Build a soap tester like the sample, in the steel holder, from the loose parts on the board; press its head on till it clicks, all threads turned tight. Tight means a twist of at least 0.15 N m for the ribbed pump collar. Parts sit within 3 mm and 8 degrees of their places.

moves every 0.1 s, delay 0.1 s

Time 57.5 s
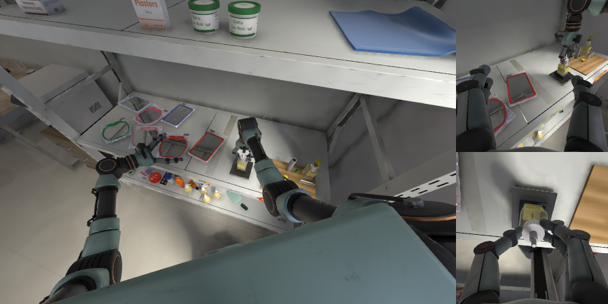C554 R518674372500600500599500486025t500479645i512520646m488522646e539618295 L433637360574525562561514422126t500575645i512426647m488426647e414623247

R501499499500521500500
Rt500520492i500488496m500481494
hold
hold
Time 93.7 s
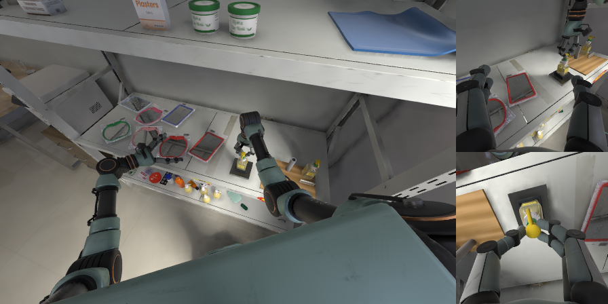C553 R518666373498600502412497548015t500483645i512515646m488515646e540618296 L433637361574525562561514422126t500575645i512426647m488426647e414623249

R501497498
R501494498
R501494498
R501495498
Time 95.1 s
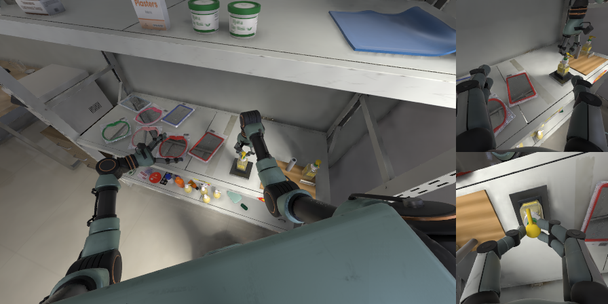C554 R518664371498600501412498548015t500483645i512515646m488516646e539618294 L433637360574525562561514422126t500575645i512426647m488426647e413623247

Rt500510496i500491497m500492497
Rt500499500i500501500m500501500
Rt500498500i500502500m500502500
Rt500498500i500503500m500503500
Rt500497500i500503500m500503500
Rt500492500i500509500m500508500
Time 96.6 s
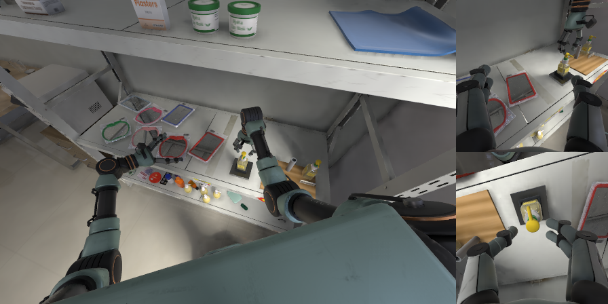C554 R518658371497600503412496548051t500465646i512533647m488533647e539618294 L433637360574525562561514422126t500575645i512426647m488426647e414623247

R507480474513500504500
R509487468516500504500
R511491464517500505500
R512492463516500505500
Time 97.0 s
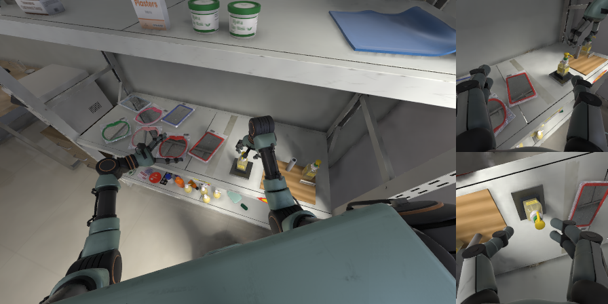C554 R521650360492597525413481545060t500461645i512538647m488538646e542626278 L433637360575525562561514422126t500575645i512426647m488426647e413623247

R510492467513500504500
R508492474509500502500
R504495486505500501500
R501498496
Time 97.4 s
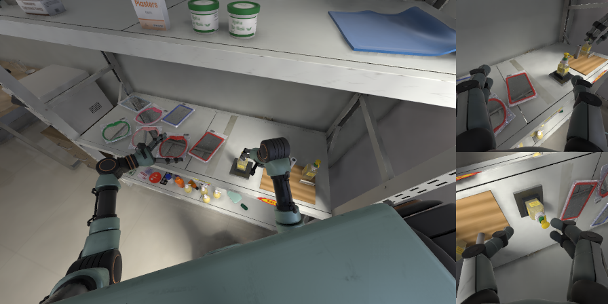C554 R525647348487590541414469541060t500461645i512538647m488538646e547630256 L433637360574525562561514422126t500575645i512426647m488426647e413623248

R500500499
hold
hold
hold
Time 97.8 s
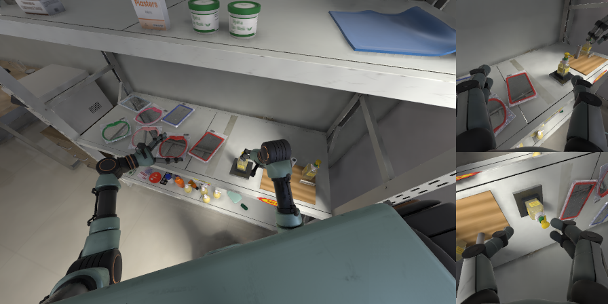C554 R525647347487590542414469541060t500461645i512538647m488538646e548630253 L433637360574525562561514422126t500575645i512426647m488426647e413623248

hold
hold
hold
hold
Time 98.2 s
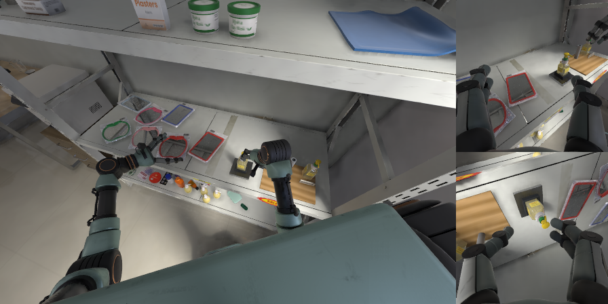C554 R525647347487590542414469541060t500461645i512538647m488538646e548630253 L433637360574525562561514422126t500575645i512426647m488426647e413623248

hold
hold
hold
hold
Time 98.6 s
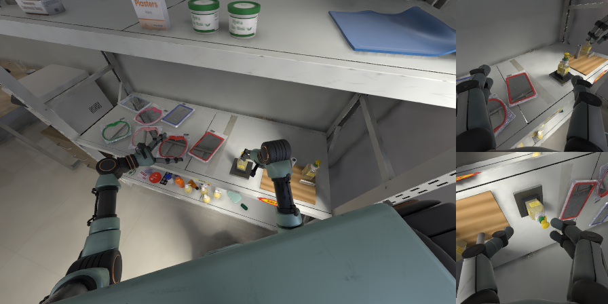C554 R525647347487590542414469541060t500461645i512538647m488538646e548630253 L433637360574525562561514422126t500575645i512426647m488426647e413623248

hold
hold
hold
hold
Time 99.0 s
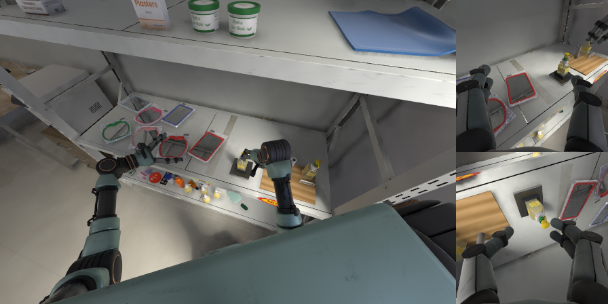C554 R525647347487590542414469541060t500461645i512538647m488538646e548630253 L433637360574525562561514422126t500575645i512426647m488426647e413623248

done
